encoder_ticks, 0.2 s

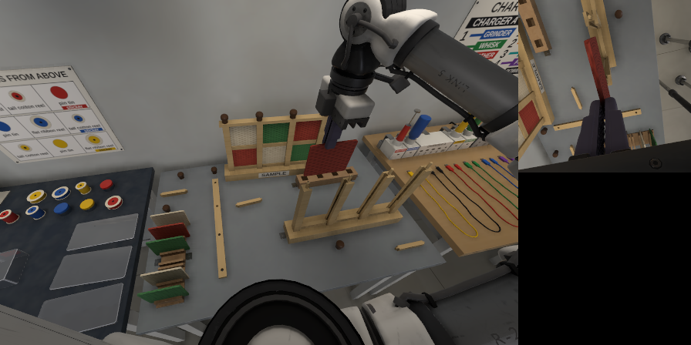R joints 68 108 -64 112 -62 105 -62, 630 -44 1160, 0 1 -100, -91 -43 -1, 4. Torso joints 664. Base. Head 14 48. Camera 247 19 1454, 65 16 -74, 24 -97 0
2819,3279,1320,3327,1343,3241,1339,4,664,0,0,2048,2206,2594

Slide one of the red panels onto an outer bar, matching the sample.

2836,3273,1291,3324,1320,3222,1305,0,663,0,0,2048,2207,2594
